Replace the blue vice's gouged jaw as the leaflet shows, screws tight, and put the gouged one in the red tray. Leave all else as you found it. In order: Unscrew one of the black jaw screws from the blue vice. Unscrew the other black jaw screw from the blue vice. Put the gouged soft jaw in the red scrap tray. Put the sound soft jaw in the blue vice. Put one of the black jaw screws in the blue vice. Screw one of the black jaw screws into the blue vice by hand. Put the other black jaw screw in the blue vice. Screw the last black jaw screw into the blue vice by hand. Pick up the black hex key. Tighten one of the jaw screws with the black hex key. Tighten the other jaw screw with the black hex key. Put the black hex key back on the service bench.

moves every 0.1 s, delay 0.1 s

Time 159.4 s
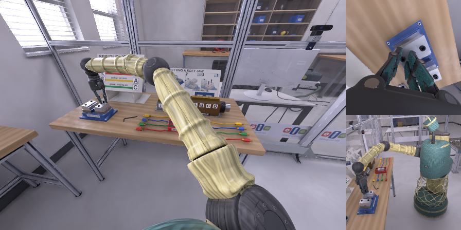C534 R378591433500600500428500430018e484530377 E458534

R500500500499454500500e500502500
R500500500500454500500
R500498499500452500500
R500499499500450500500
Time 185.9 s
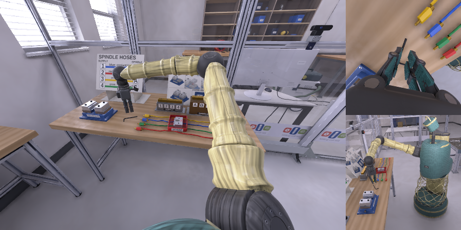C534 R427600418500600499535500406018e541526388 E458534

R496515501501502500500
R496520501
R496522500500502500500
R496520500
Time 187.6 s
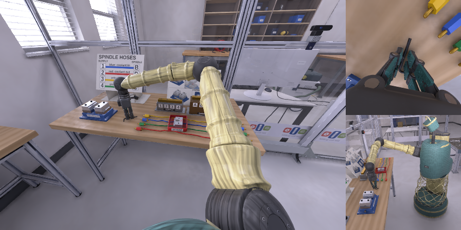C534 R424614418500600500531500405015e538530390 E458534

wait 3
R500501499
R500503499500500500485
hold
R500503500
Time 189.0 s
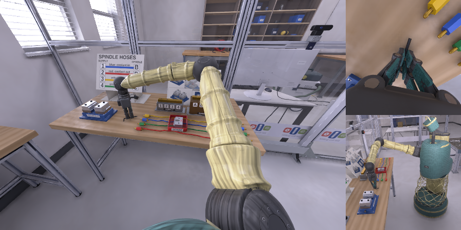C534 R424612418500600500531500405007e538530389 E458534

R487473502500504500500
R480469503500506500500
R471468505501509500500
R465469506501511500500
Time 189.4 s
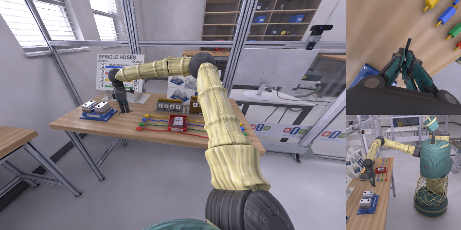C534 R415599420500600500522500402007e530525387 E458534

R460471506500511500500
R459473507500511500500
R456478508501512500500
R455485508501512500500
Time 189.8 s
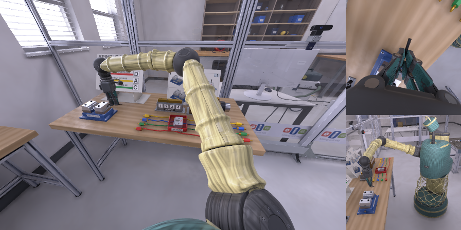C534 R397588424500600499504499400007e509522382 E458534

R457493507501512500500
R461501507501511501500
R469507506501508501500
R478510504501506500500
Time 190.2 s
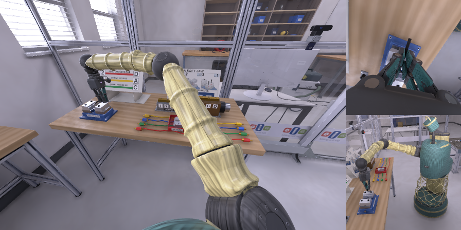C534 R380587427500600499488499401007e490527378 E458534

R488509502501504500500
R496507501
R500503500501501501500
R500501500
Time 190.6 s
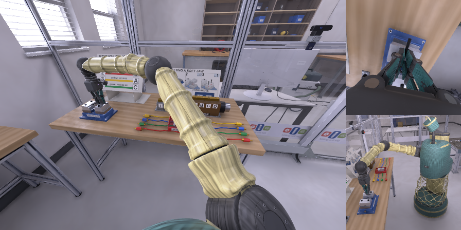C534 R377590427500600500484500401007e486529377 E458534

hold
hold
hold
R500502500
R500504500
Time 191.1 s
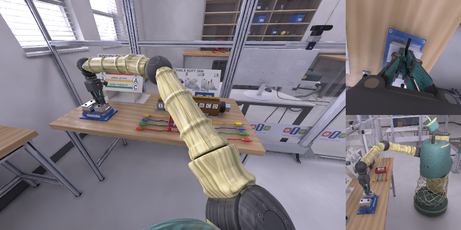C534 R377590427500600500484500401007e486529377 E458534

R500505499
R500505499
R500499499
R500499500
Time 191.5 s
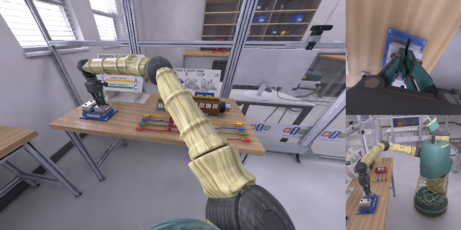C534 R377592427500600500484500401007e486529377 E458534

hold
hold
hold
hold
R500500499500500500510
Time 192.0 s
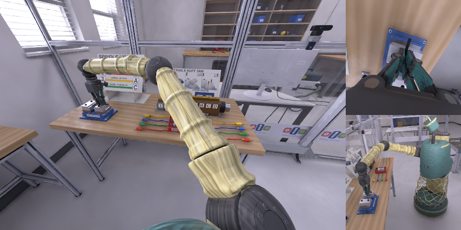C534 R377592427500600500484500401007e486529377 E458534

R500499498500500500507
R500498498
hold
hold
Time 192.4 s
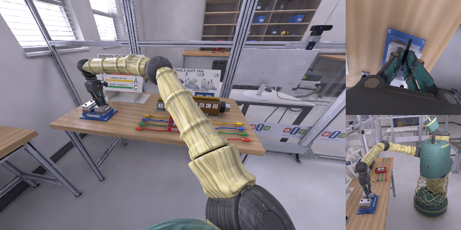C534 R377591427500600500484500401014e487529377 E458534

R500501500
R500502500500500500496
R500502499
R500501500500500500490
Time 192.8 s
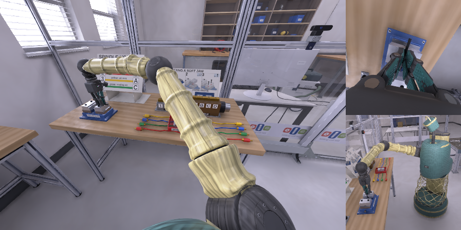C534 R377592427500600500484500401009e487529377 E458534

R500501500
hold
hold
hold
hold
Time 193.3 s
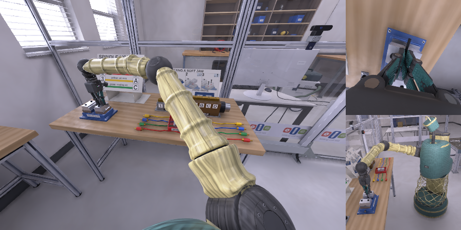C534 R377592427500600500484500401006e487529377 E458534

R500500500500500500510
R500497500500500500508
R500496500
R499499499
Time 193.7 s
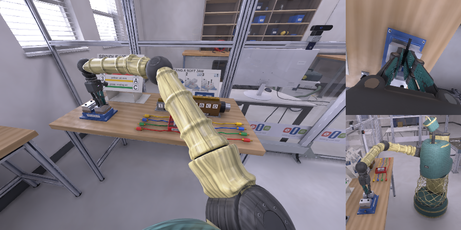C534 R377591427499600500484500401014e487529377 E458534

R499504499
R500506500
R500500500
hold
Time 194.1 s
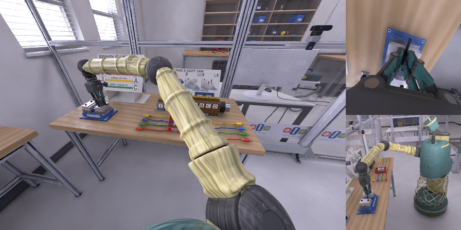C534 R377592427500600500484500401014e486529377 E458534

hold
hold
hold
hold
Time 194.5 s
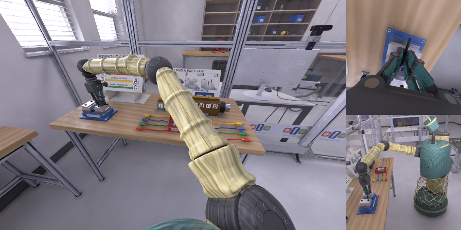C534 R377592427500600500484500401014e486529377 E458534

R500500500500500500496
R500501500
R500502499500500500488
hold
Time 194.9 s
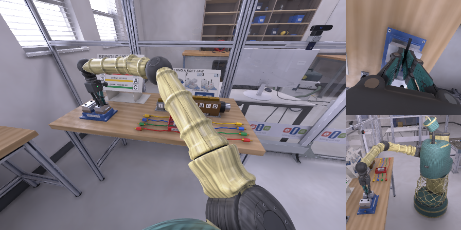C534 R377592427500600500484500401006e486529377 E458534

R500501500
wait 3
R500497500
R500492500
R500483499
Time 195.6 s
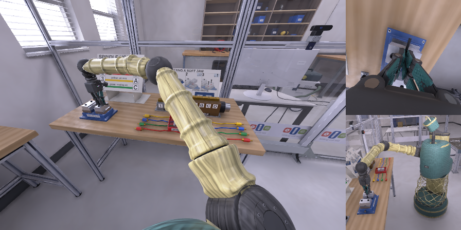C534 R377591427500600500484500401006e487529377 E458534

R500475499
R501471499500498499500
R502473500500494499500
R506481502500486500500
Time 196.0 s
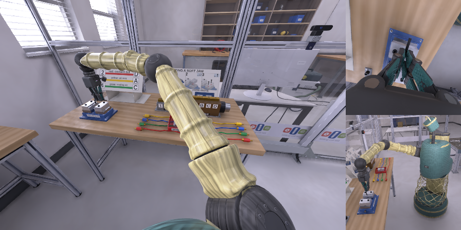C534 R377580427500600500486500401006e486525375 E458534

R510488503500478500500
R513497504500471500500
R513504504500467500500
R511508504500471500500
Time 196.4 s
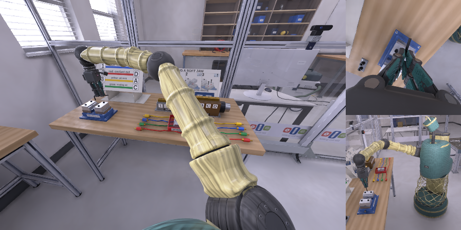C534 R382577428500600500524500403006e492525378 E458534

R507509502500480500500
R503508500500489500500
R500506499
hold
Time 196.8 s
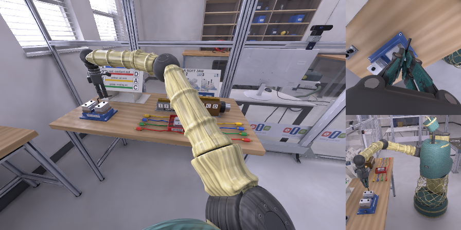C534 R384580429500600500548500412006e494527380 E458534

hold
R500499500500500500500
hold
R500500499
R501500498
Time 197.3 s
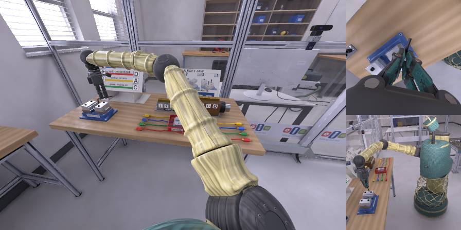C534 R384581429500600500548500412006e494527380 E458534

R501500496
R501500493501499500500
R500501492
R500501493
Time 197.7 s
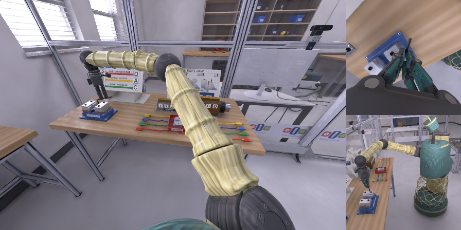C534 R385581427500600501549501413006e496526380 E458534

R500500495
R501501497
R500501499
R500503500
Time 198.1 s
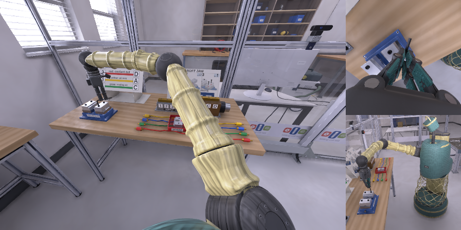C534 R385582425500600501549501413006e497526380 E458534

R500504500
R500504500
R500505499501500500500
hold
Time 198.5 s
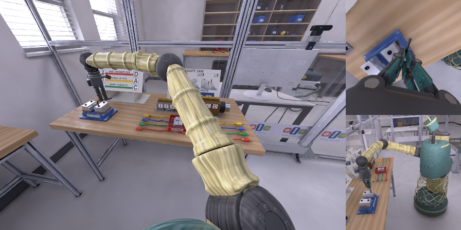C534 R385583426499600501549502413006e497526381 E458534

R499505500
R499505500500500499500
hold
hold
